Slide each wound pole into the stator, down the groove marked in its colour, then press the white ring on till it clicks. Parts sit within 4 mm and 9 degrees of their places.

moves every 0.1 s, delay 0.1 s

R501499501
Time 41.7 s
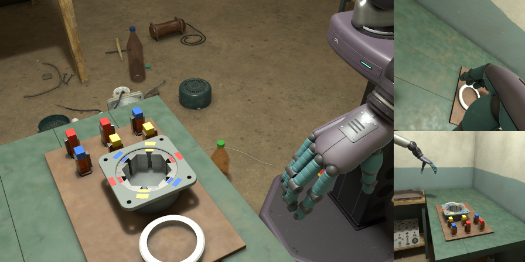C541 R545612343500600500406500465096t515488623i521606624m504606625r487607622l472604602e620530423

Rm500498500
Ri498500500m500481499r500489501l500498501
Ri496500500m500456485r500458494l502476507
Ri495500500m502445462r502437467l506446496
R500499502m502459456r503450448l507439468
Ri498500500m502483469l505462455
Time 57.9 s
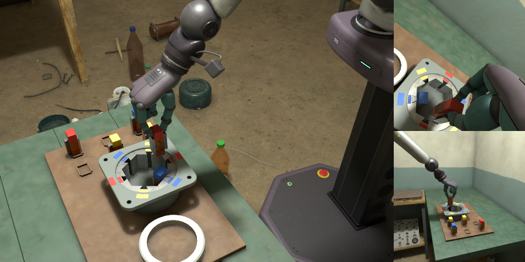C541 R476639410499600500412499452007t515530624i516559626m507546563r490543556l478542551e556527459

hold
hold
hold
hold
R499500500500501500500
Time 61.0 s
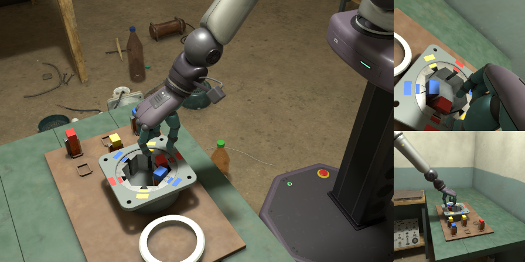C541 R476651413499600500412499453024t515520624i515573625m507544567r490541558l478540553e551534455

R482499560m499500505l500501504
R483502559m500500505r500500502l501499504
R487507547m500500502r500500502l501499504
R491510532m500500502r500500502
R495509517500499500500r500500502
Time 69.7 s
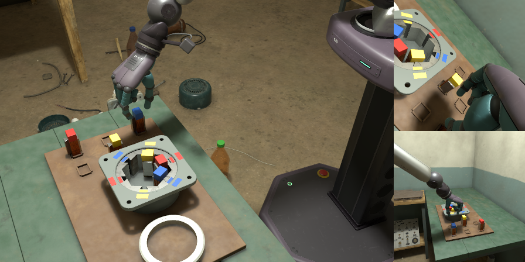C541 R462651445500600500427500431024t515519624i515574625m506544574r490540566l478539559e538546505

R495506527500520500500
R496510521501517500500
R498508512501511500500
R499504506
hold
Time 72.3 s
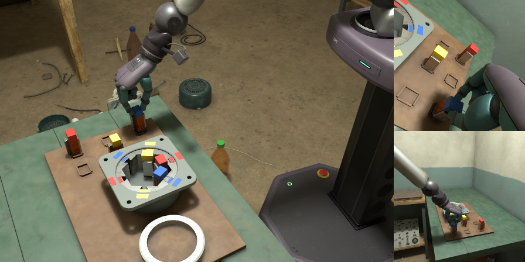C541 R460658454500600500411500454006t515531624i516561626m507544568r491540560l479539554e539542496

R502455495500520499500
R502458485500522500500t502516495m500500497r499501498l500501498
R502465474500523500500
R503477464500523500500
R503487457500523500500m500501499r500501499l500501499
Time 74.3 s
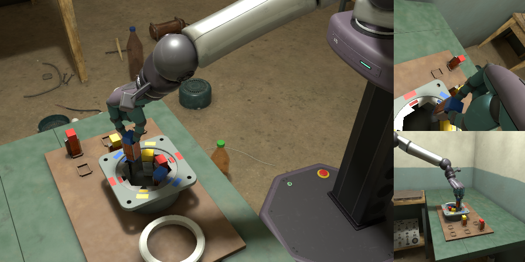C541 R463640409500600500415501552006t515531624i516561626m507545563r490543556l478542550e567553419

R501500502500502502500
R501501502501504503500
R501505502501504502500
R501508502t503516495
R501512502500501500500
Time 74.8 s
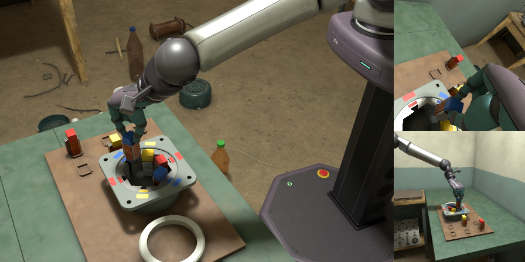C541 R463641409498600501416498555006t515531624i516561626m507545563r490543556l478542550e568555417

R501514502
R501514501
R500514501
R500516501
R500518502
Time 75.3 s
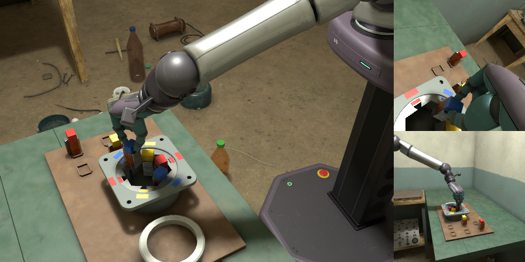C541 R463647409498600501417498556007t516531624i516561626m507545563r490543556l478542550e567558416

R500518501
R500518502
R500515502
R501512502
R501507501
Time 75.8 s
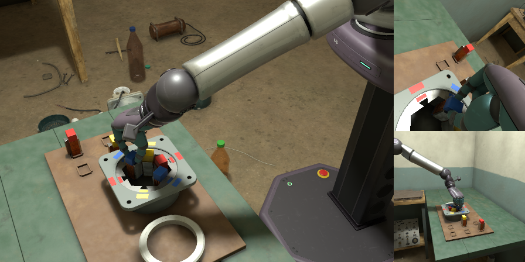C541 R462656410498600501417498556007t516531624i516561626m507545563r490543556l478542550e565563415

R501504501
hold
hold
Rt501512496i502487495
R500498501t500504499i500495499
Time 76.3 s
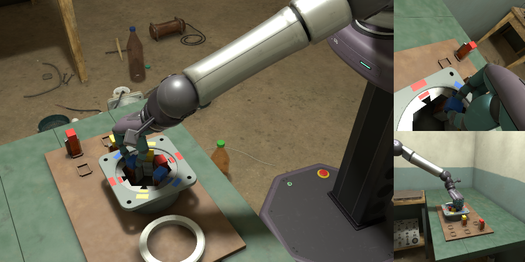C541 R462658410498600501417498556007t516531624i516561626m507545563r490543556l478542550e565565414

R500494501t500499500i500501500
R500488502500499500500t500497500i500503500
R495479504500494500500t500496500i500505500
R489475508500487500500t500488500i500513500m500498503r500498504l500499503
R481481514500482500500t499491500i499511500m500499504
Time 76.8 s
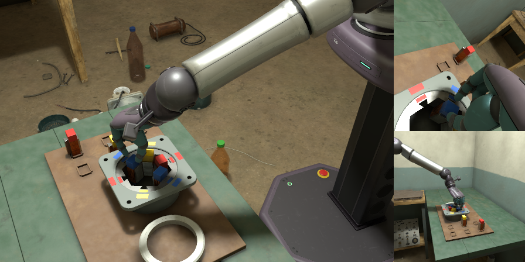C541 R461653410498600501415498552013t516527624i516565626m507545563r490543556l478542551e565562415

R475490517500479500500t499495500i499507500m500499509r500498507l501498506
R470497520500478500500m500499507r500500504l500499503
R469500520500477499500m499500506r500500502
R469500520500477499500i500499500r500500502l500500502
R469499520500477500500
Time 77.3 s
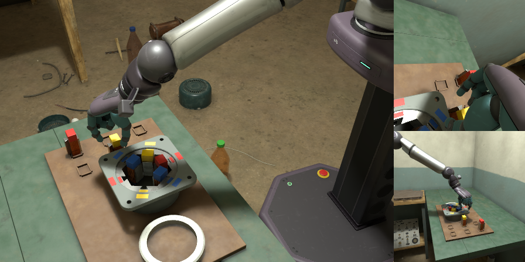C541 R449650417499600501402499522024t515520624i515574626m506543573r490541562l478540556e555555427

R469499520499477500500m500500501r500500502
R469499520499477500500r500500502l501500502
R469499521499477500500
R469499521499477500500r500499501
R468500521499477500500
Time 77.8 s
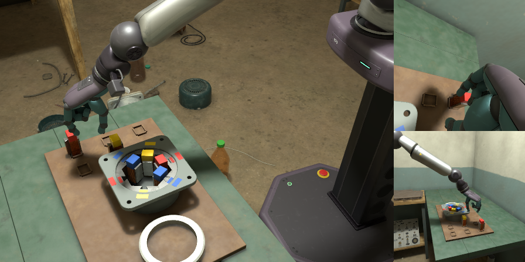C541 R435651426500600501401500486024t515520624i515574626m506543574r490541566l479539559e539555450

R469501520499477500500
R474506518499478500500
R480510514499481500500
R489509509500488500500
hold
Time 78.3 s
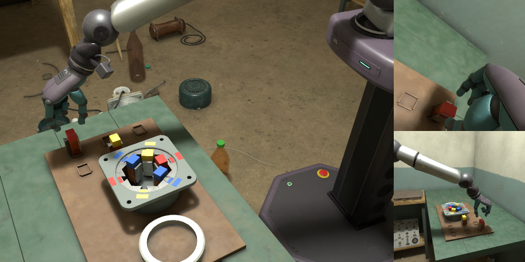C541 R423653433500600500411500455024t515520624i515574626m506543574r490540566l479539559e527569471

hold
hold
hold
R501506500t500505500i500493500
R501512500499499500500
R501516500t500505500i500493499
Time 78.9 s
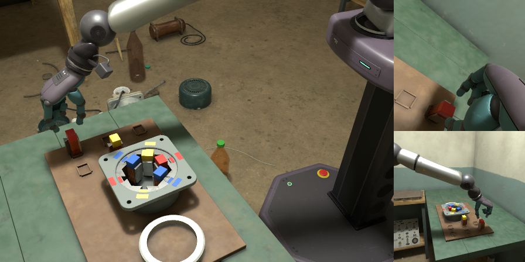C541 R422654434500600500412500453022t515521624i515573626m506543574r490540566l479539559e526573472

R501515501t500504500i500493499
R501510501500499501500t500504500i500494500
R501506501t500504500
R502503501t500505500i501495500
Rt500505500i501494500
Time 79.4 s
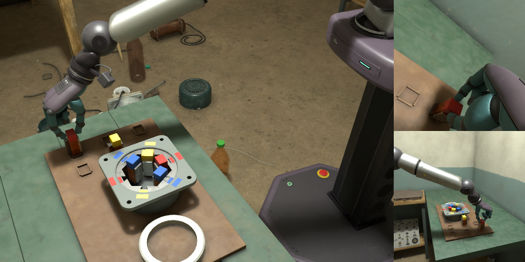C541 R422660434500600500413500451010t515527625i515562626m506543574r490540566l479539559e525577473

Rt500501500i500498500
Rt501507498i501492497m500500499r500500499
R501500500t501514496i502486495m500500497r500500497l500500497
Rt502518494i503483493
Rm500500497r500500497
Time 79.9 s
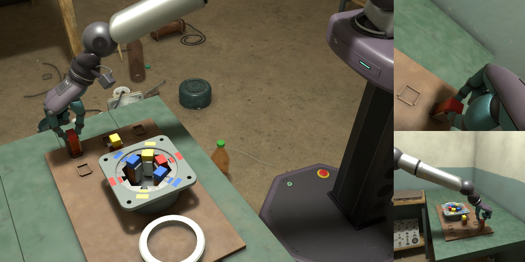C541 R422661434500600500413500451007t515530625i516559626m506543572r490540564l479539558e525577473

R501498500t502518494i503483493m500500497r500500497l501501498
R501495500i503483494m500500497r500500497l501501498
R501489500m500500497r500500497l500501498
R501476501
R502462501m500500497r500501497l500500498
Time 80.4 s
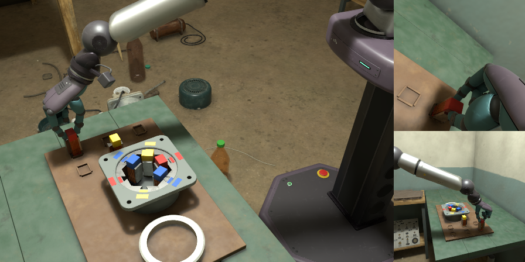C541 R422659434500600500413500451006t515530624i517560626m506544568r491540560l479541554e525576473

R505449498
R512445492t503517495i501482493m500500497l500501498
R524454481
R537470470m500501498r499501499l500501499
R546486463
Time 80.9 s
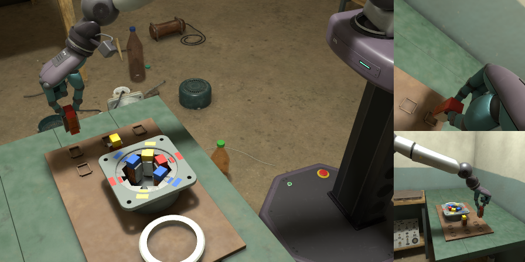C541 R427639430499600500413499451006t515530624i516559626m506544564r491541557l478542552e529561472

R550494460
R551498460r500502499l500500499
R551498460
R550499461
R547500463500501500500
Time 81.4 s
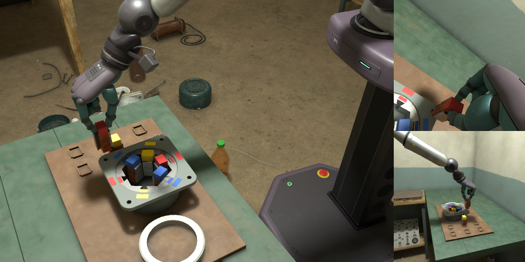C541 R449637411499600500413499451007t516530624i516559626m506545563r490543556l478542551e540543463

R537504471
R526507480
R514507490
hold
hold
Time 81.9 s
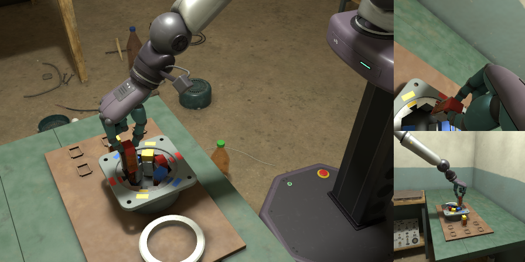C541 R462640401499600500412499452007t516530624i516559626m506545563r490543556l478542551e549537453

hold
R500499501499499500500
R499501501498499501500
R499505501498499501500
R500509501
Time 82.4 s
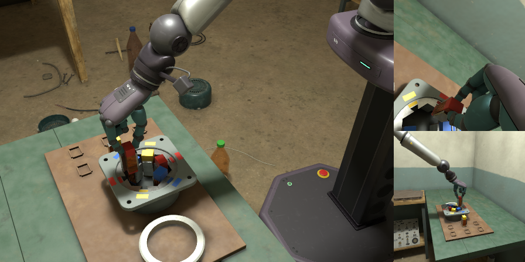C541 R462640401499600499413498452007t516530624i516559626m506545563r490543556l478542551e548538453

R501512501
R501513501
R500514501
R500514501
R500515501
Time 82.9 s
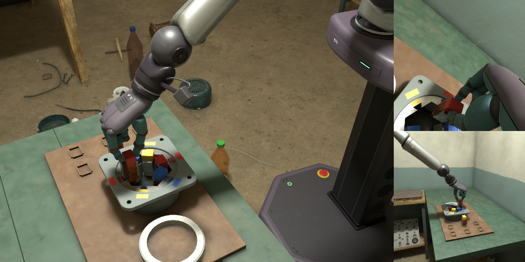C541 R462646400499600498413498451007t516530624i516559626m506545563r490543556l478542551e546541453

R500517501
R500518501
R500518501
R500515501
R501511501
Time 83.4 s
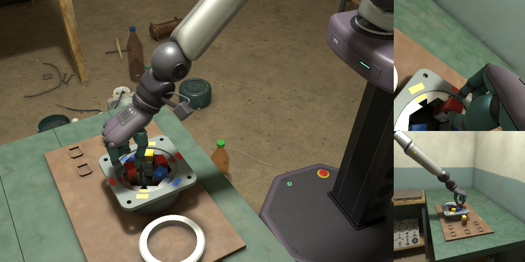C541 R461655400499600498413498451007t516530624i516559626m506545563r490543556l478542551e543545451

R501508501
R501505501
hold
hold
hold
hold
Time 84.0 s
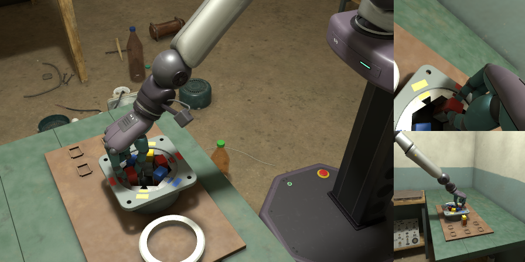C541 R462658400499600498413498451007t516530624i516559626m506545563r490543556l478542551e542548451

hold
R500499502
hold
R501500502
Rt501518494
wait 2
Rt500513496i502486495
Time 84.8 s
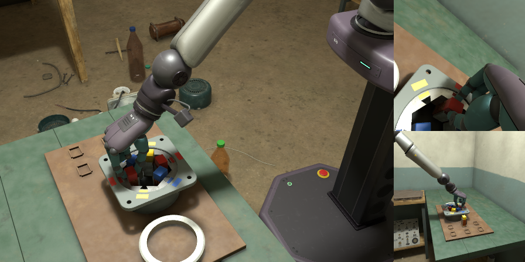C541 R462658400498600498413498451007t516530624i516559626m506545563r490543556l478542551e542548451

R500498502t500505499i501495499
R500494502t500499500i500501500
R500488503t501497500i500503500
R497480509500500500500t500495500i499505500
R492474519t500488499i499515499m500500502r500498504l500498504
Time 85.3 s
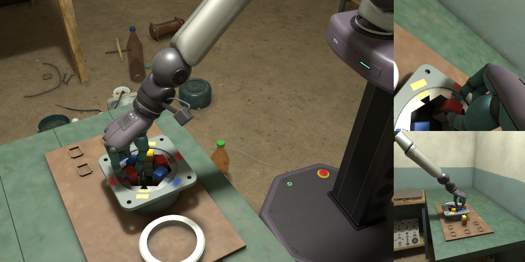C541 R461657401499600498413498451010t515528624i516561626m506545563r490543556l478542551e542547451

R485481536501500499500t500492500i500512500m500499507l500499503
R479491550t500496500i500507500m500499505r500498507l501498506
R476499557i500501500m500500506r500500504l501500503
R477502556m500500505r500500504l500500503
R482507545501501500500r500500502l500500502
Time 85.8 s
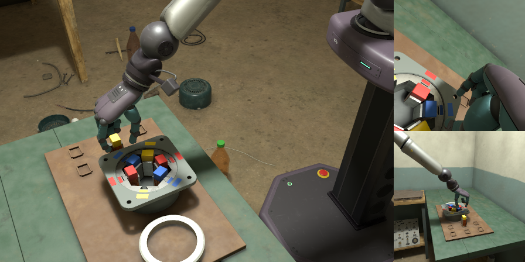C541 R455651416499600499413499451025t515519624i515574626m506544569r490541562l478540556e539544465

R488510531r500500502
R495509515m500500501r500500502
R498504506500500500500m500500501l501500501
Rr500499501
R501499501
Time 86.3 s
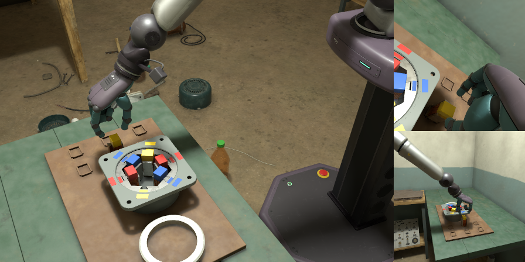C541 R449654429500600500412500452024t515519624i515574625m506543574r490541566l478540559e535547474

hold
R501501501t499505500i500495500
R501506500
R501512500i500495500
R501515500t500504500i500495500
R501514501t500504500i500495500
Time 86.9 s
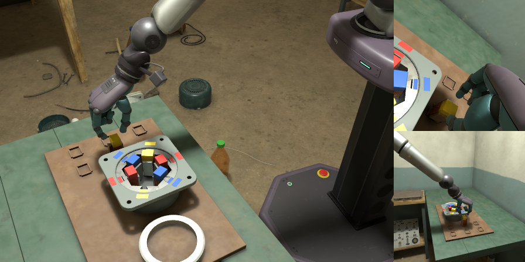C541 R449657429500600500412500452017t515524624i515569625m506543574r490540566l479540559e535548474

R501510501500500500500t500504500i500495500
R501506501t500504500i500494500
R501503500t500504500i500494500
Rt500504500i500494500
Rt501500500i500498500
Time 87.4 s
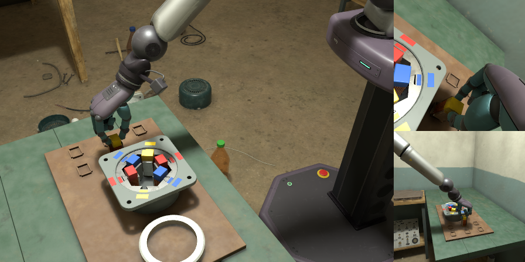C541 R449661429500600500412500452008t515529624i515562626m506543574r490540566l479540559e533551474

Rt501507498i501492497m500500499r500500499
Rt502513496i503486495m500500497r500500497l500500497
Rt502518494i503483493
Rm500500497r500500497
Ri502483494m500500497r500500497l501501498
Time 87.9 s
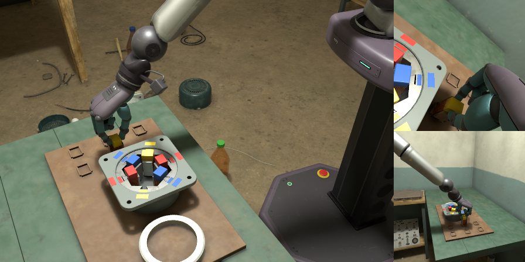C541 R449661429500600500412500452006t515530624i516560625m506544572r490540563l479540556e533551474

Rm500500497r500500497l501501498
Rm500500497r500500497l500501498
R500498500
Rm500500497r500501497l500500498
hold
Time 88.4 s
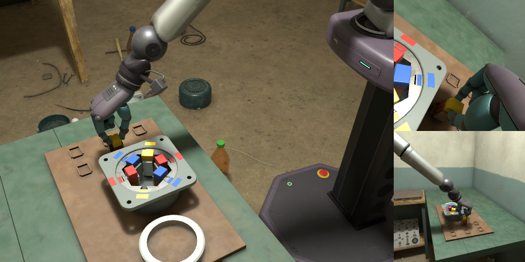C541 R449661429500600500412500452006t515531624i516560626m507544568r490540559l479541554e533551474

Rm500500497l500501498
Rm500500497r499501499
hold
R501497500
R501493500m500501499r500501499l500500499
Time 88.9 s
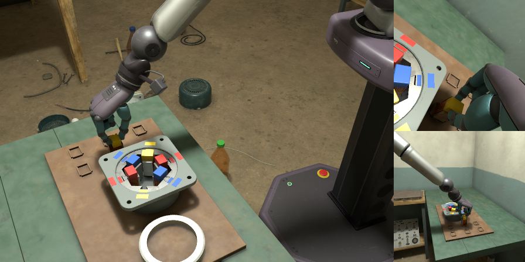C541 R449661429500600500412500452006t515531624i515560626m507544563r490541557l478542552e533551474

R501484501500497500500
R501473501500492500500
R501464501500486500500
R501458500500481500500
R503458496500478500500
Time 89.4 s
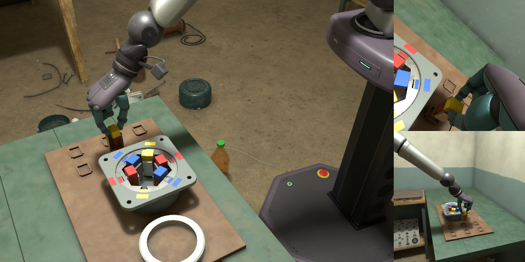C541 R449651429500600500418500442007t515531624i515560626m507545563r490542556l478542551e534548479

R508461490500477500500
R513468481499477500500
R518479473499478500500
R521489468500478500500
R523495465500477500500
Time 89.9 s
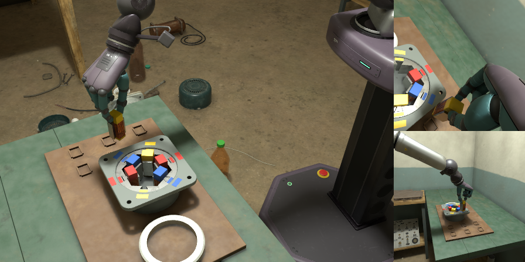C541 R454637422500600500443500418007t515531624i515560626m507545563r490542556l478542551e535547489

R524498464500477499500
R523499464500477499500
R523499464500478500500
R523499465499478500500
R522502468499479500500
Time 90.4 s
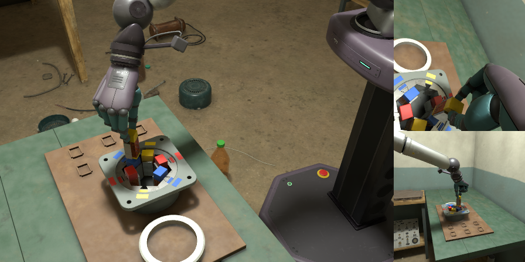C541 R464637405500600501475501403007t515531624i515560626m507545563r490542556l478542551e532553486

R518507474500481500500
R513508482500486500500
hold
R503501498
hold
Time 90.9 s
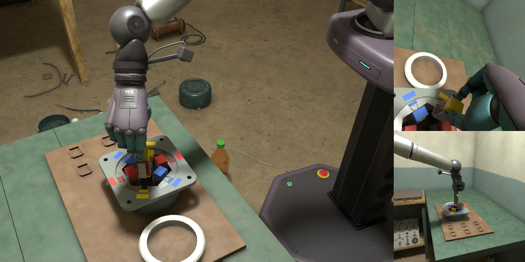C541 R470640396500600500497500400007t515531624i515560626m507545563r490542556l478542551e529559480

hold
hold
R500499501498500500500
R500501501497500500500
R500505501
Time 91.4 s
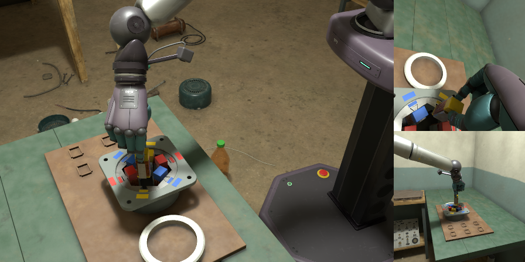C541 R470640396500600499497499400007t515531624i515560626m507545563r490542556l478542551e529560480

R501509500
R501512500
R501513501
R501513501
R501514501
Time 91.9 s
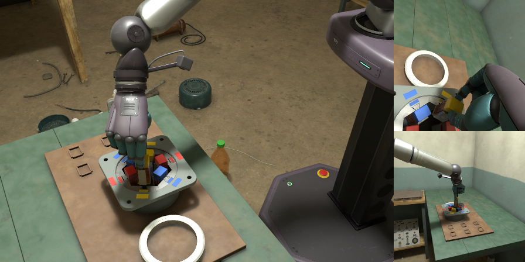C541 R469645396500600498497498400007t515531624i515560626m507545563r490542556l478542551e528563481

R501516500
R501518500
R501518500
R501518500
R501515500
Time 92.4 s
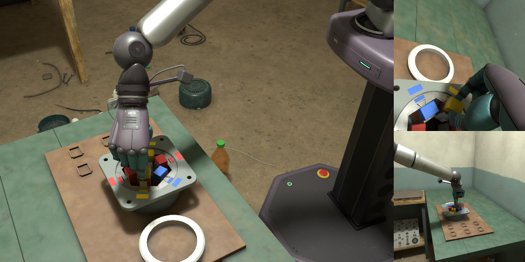C541 R470653395500600498497498400007t515531624i515560626m507545563r490542556l478542551e526567480

R501512501
R501508501
R500504501
hold
hold
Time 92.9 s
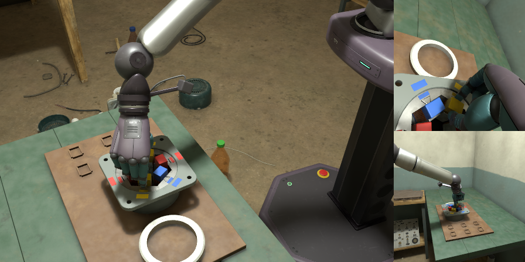C541 R470658395500600498497498400007t515531624i515560626m507545563r490542556l478542551e525570480

R501499501
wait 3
Rt501512497i502487496r500501500
R501497501t500504499i501495499
R501493501t500499500i500501500r500499500
R501488500500501500500t500497500i500503500r500499500
R503480497500506500500t500495500i499505500
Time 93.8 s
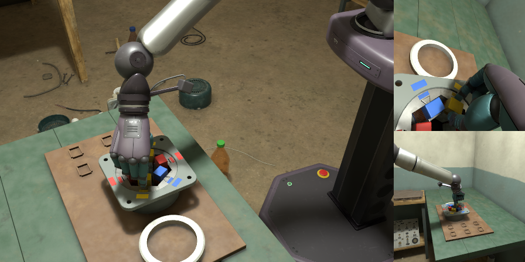C541 R470657395500600498497498400009t515529624i515562626m507545563r490542556l478542551e525570480

R506477491500512500500t500488500i499514499m500499505r500499504l500498504
R511481483501517500500t500492500i500511499m500499504l500499503
R515489476501520500500t500496500m500499507r500499507l501498506
R517496472501521500500i500501500m499500506
R517500471500522500500m499500506r500500504l500500503
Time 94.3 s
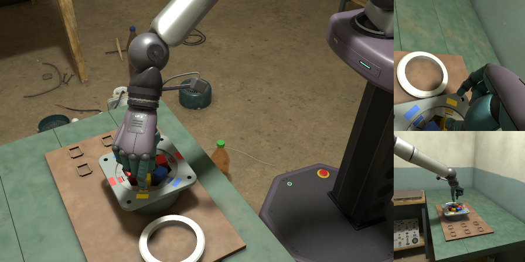C541 R473650389500600499476499403024t515519624i515574625m507544569r490540562l478540556e529559476

R517500471500522500500m500500504r500500502l500500502
R517501471500522500500m500500502r500500502
R517502471501522500500m500500501
R517506472501522500500l501500501
R515511475500522500500
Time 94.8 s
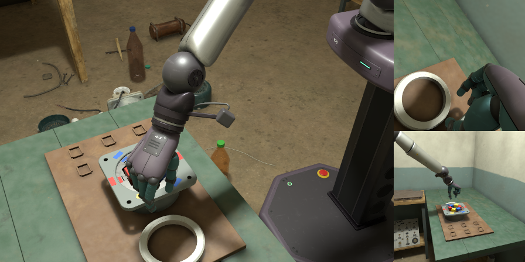C541 R481651375500600499444500417024t515520624i515574625m506543574r490540566l478539559e539548457

R513518479500522500500
R509524486500520500500
R506529491501517501500
R503531497500511501500
R501529499
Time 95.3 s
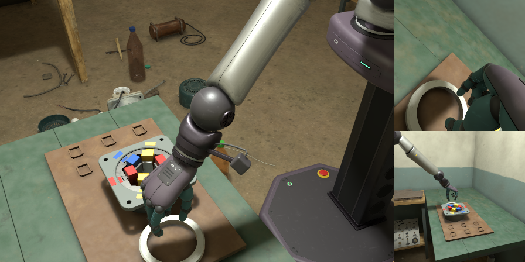C541 R485661368500600500422500437024t515520624i515574625m506543574r490540566l479539559e554549433

R500519502500502500500
hold
hold
hold
hold
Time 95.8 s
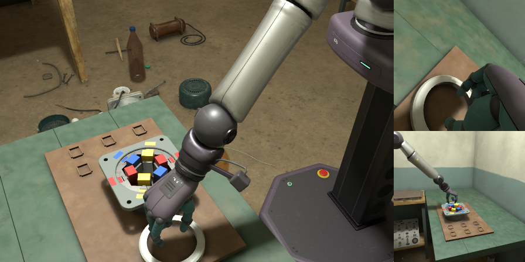C541 R485668367500600500420500440024t515520624i515574625m506543574r490540566l479539559e555555427

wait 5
Rt500498500i500503500m500500501
Rt500486502i500518499m500502510r500499505l500499502
Rt500466497i501535493m498527535r498509529l500499515
Rt500454487i505542488m497565538r495543547l497519540
Rt498460483i506535486m498579521r495575536l492562539
Rt498477485i505522487m500557500r497573512l488583509
